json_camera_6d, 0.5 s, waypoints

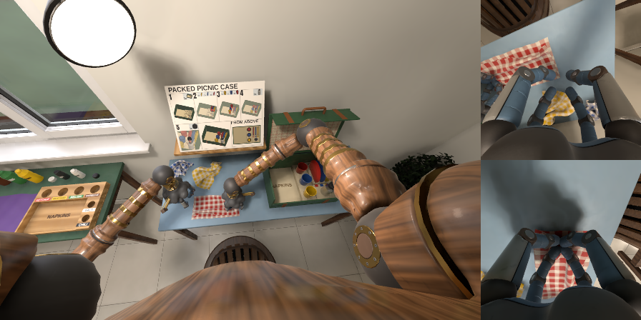R -39 275 1002, 0 53 85, -62 66 -41, 8, tips 0 -16 173, 11 -2 171, -1 12 172, -11 0 171. L -314 214 892, 0 54 84, -86 44 -28, 36, tips 0 28 179, 28 0 179, 0 -28 179, -28 0 179. Base. Camera 1006, 0 -54 -84
{"right": {"position": [-0.039, 0.275, 1.002], "rotation": [0.781, 0.527, -0.336, -0.625, 0.662, -0.414], "gripper": 0.008, "thumb": [0.000, -0.016, 0.173], "index": [0.011, -0.002, 0.171], "middle": [-0.001, 0.012, 0.172], "ring": [-0.011, 0.000, 0.171]}, "left": {"position": [-0.314, 0.214, 0.892], "rotation": [0.518, 0.721, -0.459, -0.855, 0.436, -0.280], "gripper": 0.036, "thumb": [0.000, 0.028, 0.179], "index": [0.028, 0.000, 0.179], "middle": [0.000, -0.028, 0.179], "ring": [-0.028, 0.000, 0.179]}, "base": [0.000, 0.000, 0.000]}

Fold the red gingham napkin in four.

{"right": {"position": [-0.041, 0.278, 1.003], "rotation": [0.781, 0.526, -0.336, -0.624, 0.660, -0.418], "gripper": 0.000, "thumb": [0.000, 0.004, 0.161], "index": [-0.015, 0.000, 0.152], "middle": [0.000, -0.017, 0.150], "ring": [0.016, 0.000, 0.151]}, "left": {"position": [-0.314, 0.214, 0.892], "rotation": [0.524, 0.716, -0.461, -0.852, 0.442, -0.282], "gripper": 0.036, "thumb": [0.000, 0.027, 0.179], "index": [0.027, 0.000, 0.179], "middle": [0.000, -0.028, 0.179], "ring": [-0.028, 0.000, 0.179]}, "base": [0.000, 0.000, 0.001]}
